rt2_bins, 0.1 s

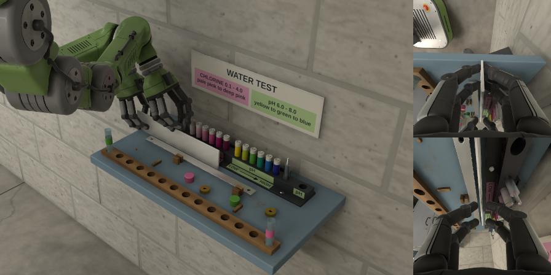R 576 -55 86, 6 -53 -84, 100 0 7, 11, tips 18 -14 147, 18 13 147, -18 14 147, -18 -14 147. L 576 87 25, 0 -37 -93, 100 0 0, 0, tips 18 6 146, 18 -8 146, -18 -7 146, -18 6 146. Base. Camera -230 -861 770, 63 56 -54, 66 -75 1

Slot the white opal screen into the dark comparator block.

0 128 128 123 129 129 129 230 128 128 128 128 129 128 128 128 128 128 128 128 128 128 128 128 128 128 255 128 128 128 128 128 128 128 128 128 128 128 128 128 128 128
